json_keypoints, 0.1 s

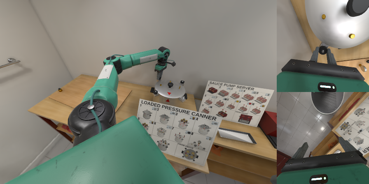R 397 -148 1146, 0 0 -100, 0 100 0, 110. L 625 553 1017, 0 0 -100, -97 -26 0, 27. Base. Head 57 41. Camera 101 73 1453, 40 63 -66, 84 -54 0
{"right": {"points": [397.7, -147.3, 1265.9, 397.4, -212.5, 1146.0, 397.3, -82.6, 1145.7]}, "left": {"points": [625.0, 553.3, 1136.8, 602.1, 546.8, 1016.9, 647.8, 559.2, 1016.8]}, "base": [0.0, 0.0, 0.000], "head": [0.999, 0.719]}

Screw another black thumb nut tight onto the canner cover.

{"right": {"points": [397.6, -148.0, 1265.9, 397.2, -213.0, 1145.9, 397.2, -83.0, 1145.9]}, "left": {"points": [624.8, 551.6, 1136.3, 604.6, 556.1, 1016.3, 645.1, 545.8, 1016.4]}, "base": [0.0, -0.2, 0.000], "head": [0.997, 0.720]}
